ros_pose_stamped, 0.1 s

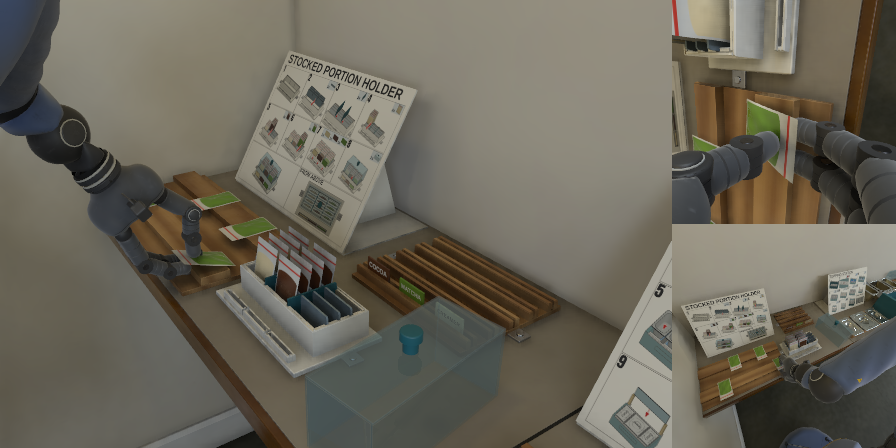R 576 27 44, 55 3 -84, -84 -4 -55, 7, tips 0 -16 176, 15 13 178, -15 14 177. Base. Camera 343 -853 518, 45 78 -44, 86 -50 -1
pose: {position: {x: 0.5759, y: 0.0272, z: 0.0439}, orientation: {x: -0.694, y: 0.661, z: -0.195, w: 0.208}}
gripper: {position: 0.0066}
thumb: {thumb_x: 0.0000, thumb_y: -0.0156, thumb_z: 0.1763}
index: {index_x: 0.0152, index_y: 0.0132, index_z: 0.1776}
middle: {middle_x: -0.0152, middle_y: 0.0137, middle_z: 0.1773}
base: {forward: 0.0000, left: 0.0000, turn_left: 0.000}

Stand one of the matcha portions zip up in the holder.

pose: {position: {x: 0.5814, y: 0.0270, z: 0.0558}, orientation: {x: -0.696, y: 0.663, z: -0.187, w: 0.202}}
gripper: {position: 0.0000}
thumb: {thumb_x: 0.0000, thumb_y: -0.0084, thumb_z: 0.1726}
index: {index_x: 0.0152, index_y: 0.0082, index_z: 0.1757}
middle: {middle_x: -0.0152, middle_y: 0.0089, middle_z: 0.1757}
base: {forward: 0.0000, left: -0.0001, turn_left: 0.000}
